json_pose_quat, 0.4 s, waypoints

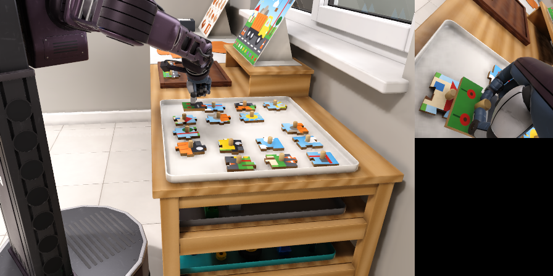R 295 -313 803, -1 0 -100, 73 68 -1, 3, tips 15 27 90, 15 48 92, 6 37 54, -8 35 49, -18 35 44. Base. Camera -346 -1037 1161, 63 65 -43, 73 -69 2
{"arm": {"position": [0.295, -0.313, 0.803], "rotation": [0.003, -0.398, -0.917, 0.004], "gripper": 0.003, "thumb": [0.015, 0.027, 0.090], "index": [0.015, 0.048, 0.092], "middle": [0.006, 0.037, 0.054], "ring": [-0.008, 0.035, 0.049], "little": [-0.018, 0.035, 0.044]}, "base": [0.000, 0.000, 0.000]}

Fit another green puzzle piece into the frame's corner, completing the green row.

{"arm": {"position": [0.379, -0.187, 0.803], "rotation": [0.003, -0.399, -0.917, 0.000], "gripper": 0.000, "thumb": [0.016, 0.031, 0.089], "index": [0.016, 0.044, 0.090], "middle": [0.006, 0.037, 0.055], "little": [-0.018, 0.034, 0.044]}}
